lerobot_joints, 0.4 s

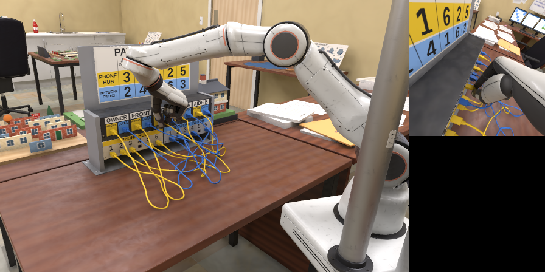R joints -54 40 65 -72 102 102, 591 451 144, 27 11 -96, 39 -92 1, 0, tips 19 60 175, 23 78 179, 9 63 90, -14 60 80, -31 60 72. Torso joints 369. Base. Camera -485 611 508, 90 -26 -36, -27 -96 2
{"j1.pos": -54.0, "j2.pos": 39.7, "j3.pos": 65.5, "j4.pos": -71.7, "j5.pos": 102.0, "j6.pos": 102.5, "grip.pos": 0, "thumb_x.pos": 19.2, "thumb_y.pos": 60.3, "thumb_z.pos": 175.4, "index_x.pos": 22.8, "index_y.pos": 77.8, "index_z.pos": 179.0, "middle_x.pos": 9.2, "middle_y.pos": 63.3, "middle_z.pos": 89.9, "ring_x.pos": -14.2, "ring_y.pos": 60.2, "ring_z.pos": 79.9, "little_x.pos": -31.2, "little_y.pos": 59.6, "little_z.pos": 72.3, "t1.pos": 369.3, "forward.pos": 0.0, "left.pos": 0.0, "turn_left.pos": 0.0}

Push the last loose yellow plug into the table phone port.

{"j1.pos": -53.8, "j2.pos": 40.7, "j3.pos": 63.3, "j4.pos": -72.1, "j5.pos": 101.6, "j6.pos": 101.7, "grip.pos": 0, "thumb_x.pos": 27.2, "thumb_y.pos": 98.4, "thumb_z.pos": 156.4, "index_x.pos": 32.0, "index_y.pos": 34.2, "index_z.pos": 156.8, "middle_x.pos": 9.2, "middle_y.pos": 63.5, "middle_z.pos": 89.7, "ring_x.pos": -14.3, "ring_y.pos": 60.8, "ring_z.pos": 79.5, "little_x.pos": -30.4, "little_y.pos": 59.1, "little_z.pos": 72.7, "t1.pos": 369.5, "forward.pos": 0.0, "left.pos": 0.0, "turn_left.pos": 0.0}
